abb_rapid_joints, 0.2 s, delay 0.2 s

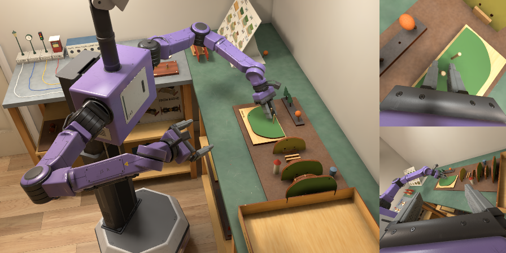R joints 138 85 58 114 138 59 -47, 480 -212 1225, 32 90 -31, 81 -42 -40, 94. L joints 82 68 84 93 74 52 -16, 606 340 902, 47 -24 -85, -45 -89 0, 24. Torso joints 768. Base. Camera 832 -1015 2053, -32 67 -67, 92 38 -6
T_ROB_R: MoveAbsJ [137.6,85.0,58.3,114.3,138.1,59.3,-46.8], vmax, fine, tool0;
T_ROB_R: g_MoveTo 94.0;
T_ROB_L: MoveAbsJ [81.5,68.1,83.9,93.0,73.6,51.9,-15.7], vmax, fine, tool0;
T_ROB_L: g_MoveTo 23.8;
Set_torso [768.2];
Set_base [0.0,0.0,0.0];

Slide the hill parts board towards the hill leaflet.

T_ROB_L: MoveAbsJ [87.6,75.4,85.1,101.5,71.9,60.1,-15.9], vmax, fine, tool0;
T_ROB_L: g_MoveTo 35.8;
